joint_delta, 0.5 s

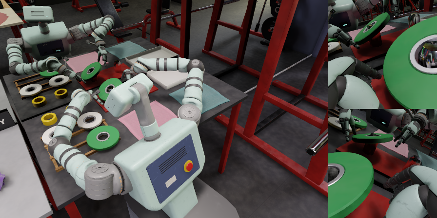R joints 126 85 -94 102 -118 58 -122, 678 -253 102, 18 32 -93, 97 -23 10, 56, tips 13 -8 104, 13 86 105, 5 37 62. L joints 99 31 -52 69 79 -58 72, 723 -85 42, -2 -59 -81, -97 19 -12, 56, tips 13 7 104, 13 -86 105, 5 -36 62. Torso joints 74. Base. Camera -336 383 840, 57 -53 -63, -69 -72 -1

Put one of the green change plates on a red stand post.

R545471486512417566495499t500500500i500500500m500500500 L480503510523458544507501t500500500i500500500m500500500 B500500500
